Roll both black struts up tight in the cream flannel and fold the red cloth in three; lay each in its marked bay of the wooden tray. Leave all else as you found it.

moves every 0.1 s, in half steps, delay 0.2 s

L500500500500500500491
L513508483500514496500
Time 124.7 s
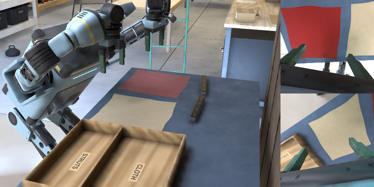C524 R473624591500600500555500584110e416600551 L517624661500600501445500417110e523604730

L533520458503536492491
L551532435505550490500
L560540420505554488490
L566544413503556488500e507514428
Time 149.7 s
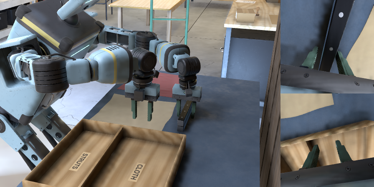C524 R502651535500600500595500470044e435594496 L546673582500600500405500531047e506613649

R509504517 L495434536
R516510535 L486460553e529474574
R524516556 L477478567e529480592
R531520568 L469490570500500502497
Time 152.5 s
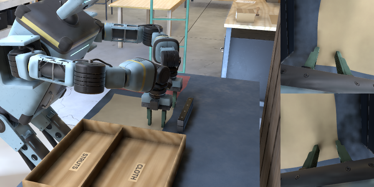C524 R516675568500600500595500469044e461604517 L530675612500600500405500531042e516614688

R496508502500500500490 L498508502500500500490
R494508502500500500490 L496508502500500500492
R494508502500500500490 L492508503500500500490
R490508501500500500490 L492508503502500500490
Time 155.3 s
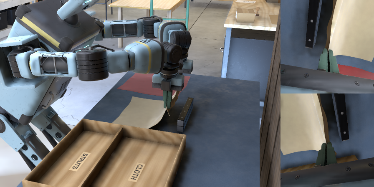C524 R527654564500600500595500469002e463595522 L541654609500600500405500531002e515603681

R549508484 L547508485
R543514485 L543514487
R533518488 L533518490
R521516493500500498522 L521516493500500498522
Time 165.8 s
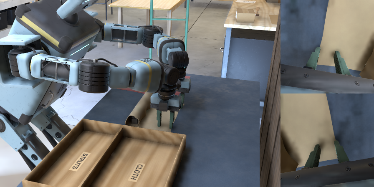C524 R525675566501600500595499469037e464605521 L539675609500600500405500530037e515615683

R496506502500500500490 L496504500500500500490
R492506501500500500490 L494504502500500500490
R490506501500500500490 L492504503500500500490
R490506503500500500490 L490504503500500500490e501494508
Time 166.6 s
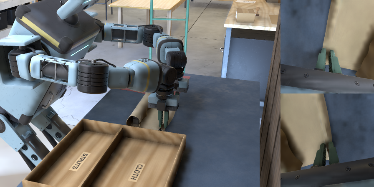C524 R523675567501600500595499469007e463605520 L537675609501600499405501531008e516614684

R488506499 L489504507
R488502499 L489502507
R488498501 L489498507500500502500
hold
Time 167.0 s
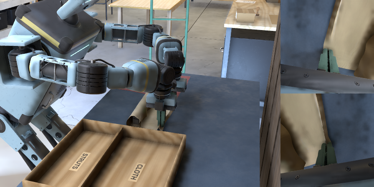C524 R521675567501600501595499470002e462605519 L535675610501600499405501531002e516614686

hold
hold
R498480498498500496500 L498480504500500496500
R496460498497500492500 L496458504499500492500
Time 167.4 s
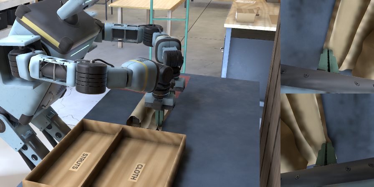C524 R519675568500600501595500470002e462605518 L533675611500600499405501531002e516614687

R486442501493500483500 L487440507497498484500
R476436504492502477500 L477434510494498475500
R463436509490502471500e468446474 L465434516490500469500e497456540
R453440513488500467500 L453438519490500465500
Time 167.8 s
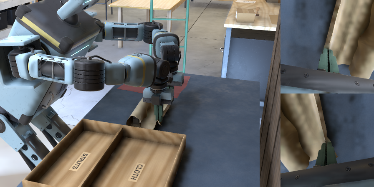C524 R518668568507600498595493470002e459600516 L532668611506600497405507531002e516610689

R443452516486500465500 L442450522490500465500
R439464518486502465500 L438462524490498465500
R439478516490502471500 L438478524492498471500
R443488516492500475500 L440490522492500475500
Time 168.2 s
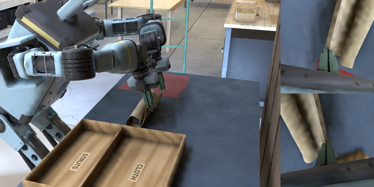C524 R509655571531595491590468471002e453590511 L522655614530595489410532529002e515602697

R447498514490500477500 L446500520494500475500
R453506513490502475500e513490515 L451508518494498473500
R459518511490502475500e524500526 L457520515494498473500
R467526508491500479500e526512524 L465532514494500477500
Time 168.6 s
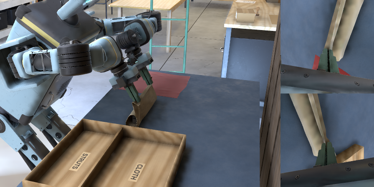C524 R497652575549586485582449474002e451587510 L510652618549586483418551526002e514600699

R477528506495500488500e523518518 L477532510497500488500
R486522503498500496516e513514511 L487524507500498496516
R494512500 L494514504
R498504500
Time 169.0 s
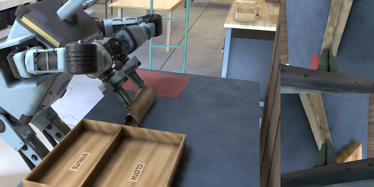C524 R490657577561577481573436477002e456589515 L502657621561576479427565523002e515604693

hold
R500500500500500500518 L500500500500500500518
L500500500
hold
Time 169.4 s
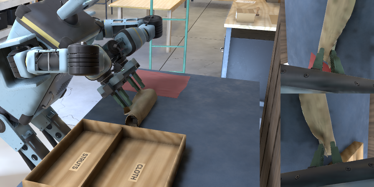C524 R489659577561576481573436477018e457589515 L501659621561576480427565523018e515605692

hold
R500498500 L500498502
R498484502 L498486502
R496470504500500502508 L496468502500500502500
R498460504505500514500 L500454506505500514500e496460526
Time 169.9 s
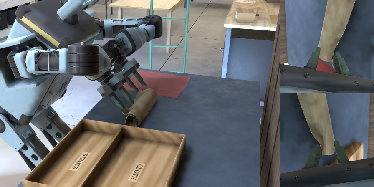C524 R489658577561576481573436477036e457589515 L501659621561576480427565523036e515605692

R504458506510500529512 L507446515510500529500
R520464524512500535500 L521448538512500535500
R535476543512500535508 L538456563511500537503
R544490555512500535500 L546468580509500537500
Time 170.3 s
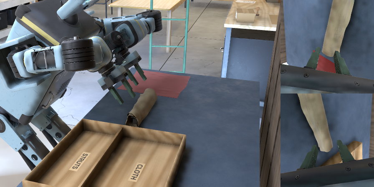C524 R489651578553583483579444475052e453584513 L501650623553583483421556525036e514598697

R544500557512500535508 L546474582509500537500
R539506549512500535500e537512545 L541478575512502535500
R531506540512500535508 L535480565512502535500
R524504534512500535500 L526484552512500535500
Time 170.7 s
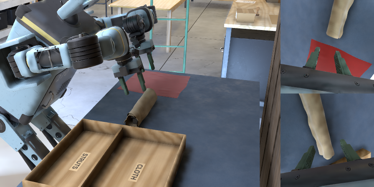C524 R497648589529595490591470471068e459584520 L510642638528595490409530529039e508597720

R516502529512500531500 L517488541512500533500
R509502517509500519500 L508494523509500521500
hold
hold
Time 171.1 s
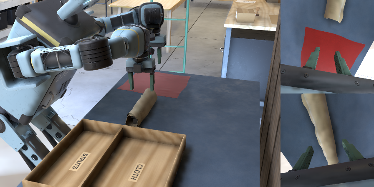C524 R502649596503600499595496469076e465589528 L516638650503600498405503531039e505598727

R500498498500500500500
R500500500
R500500500
hold
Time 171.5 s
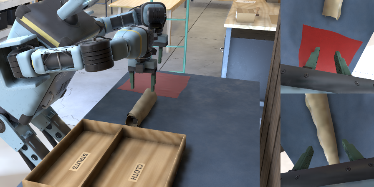C524 R503649597500600500595500469076e466590529 L517638651500600500405500531039e505598726

hold
R502528498
R502558498
R500578498
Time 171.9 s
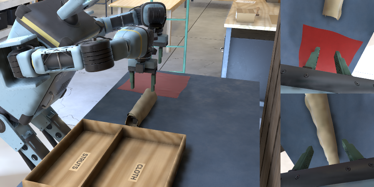C524 R503649597500600500595500469076e466590529 L517638651500600500405500531039e505598726

R500580500
R500570500
R500554500
R500538500e504512504
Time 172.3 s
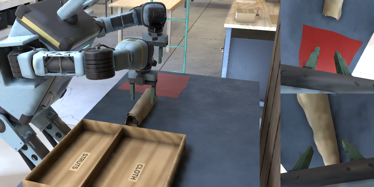C524 R503661597500600500595500469076e467598529 L517638651500600500405500531039e505598726

R500524500500500500474
R500510500
R500504500
R500500500500500500495
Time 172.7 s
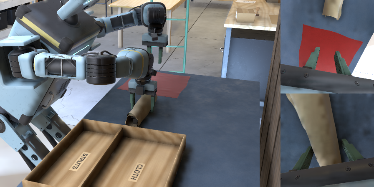C524 R503672597500600500595500469068e468601529 L517638651500600500405500531039e505598726

hold
R500500500
R500500500500500500490
R500500500500500500490
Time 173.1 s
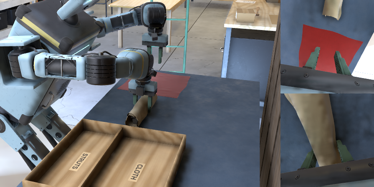C524 R503673597500600500595500469049e468602529 L517638651500600500405500531039e505598726

R500500500500500500490
R500500500500500500490
R498504498500500500491
hold
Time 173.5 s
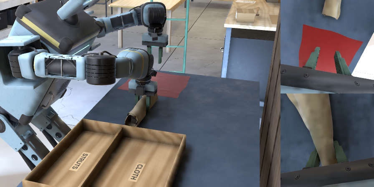C524 R503672597500600501595500469030e468602529 L517638651500600500405500531039e505598726

R500504498500500500490
hold
hold
hold
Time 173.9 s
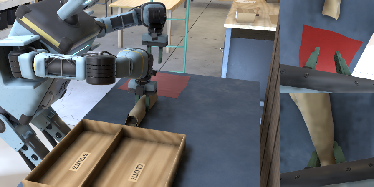C524 R503673597501600501595499470029e468602529 L517638651500600500405500531039e505598726

R498472500
R498436498
R497404492
R488394477
